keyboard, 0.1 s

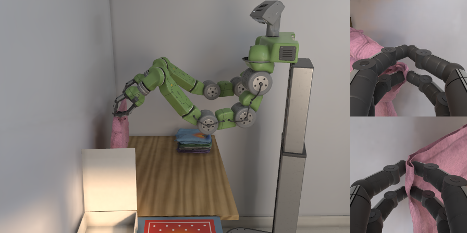R -269 476 1713, -78 63 -1, 63 78 0, 0, tips 20 -7 148, 18 8 148, -18 8 148, -18 -7 148. L -268 465 1396, -78 63 -1, -63 -78 0, 0, tips 19 3 147, 18 -6 148, -18 -11 145, -18 4 146. Base. Camera 910, 0 33 94, 100 1 0

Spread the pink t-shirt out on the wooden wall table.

R> d5 f5 s1 l1 L> d5 f5 s1 l1
